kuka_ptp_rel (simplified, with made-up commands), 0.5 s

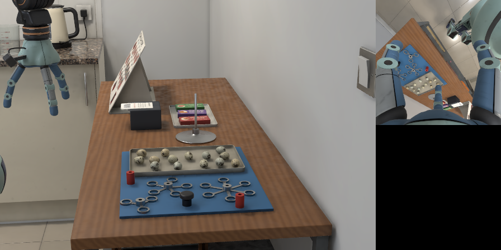R joints 65 -8 131 8 53 -159, 131 -269 284, 0 0 -100, 0 100 0, 142, tips 0 -82 147, 71 41 147, -71 41 147. Torso joints 290. Base. Camera -252 -1570 637, 49 82 -30, 86 -52 -1

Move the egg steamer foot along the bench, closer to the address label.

PTP_REL {A1 0.01, A2 0.07, A3 -0.05, A4 0.00, A5 0.00, A6 -0.01}
SET_base({forward 12.0, left -35.0, turn_left 2.95})
